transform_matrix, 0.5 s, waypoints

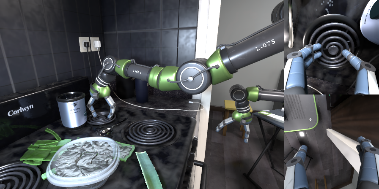R 227 -218 761, 29 1 -96, 96 2 29, 126, tips 0 -75 146, 12 74 147, -12 74 147. L 803 123 936, 1 0 -100, 95 31 1, 54, tips 0 37 145, 12 -35 146, -12 -34 146. Camera 347 693 1254, 39 -87 -31, -92 -40 -3
right matrix: -0.018 0.956 0.294 0.227 1.000 0.016 0.007 -0.218 0.002 0.294 -0.956 0.761; gripper: 0.126; thumb: 0.000 -0.075 0.146; index: 0.012 0.074 0.147; middle: -0.012 0.074 0.147
left matrix: -0.311 0.950 0.006 0.803 0.950 0.311 -0.002 0.123 -0.004 0.005 -1.000 0.936; gripper: 0.054; thumb: 0.000 0.037 0.145; index: 0.012 -0.035 0.146; middle: -0.012 -0.034 0.146

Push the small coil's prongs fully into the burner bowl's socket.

left matrix: -0.309 0.951 0.006 0.794 0.951 0.309 0.001 0.123 0.000 0.006 -1.000 0.969; gripper: 0.124; thumb: 0.000 0.076 0.142; index: 0.012 -0.077 0.143; middle: -0.012 -0.079 0.143
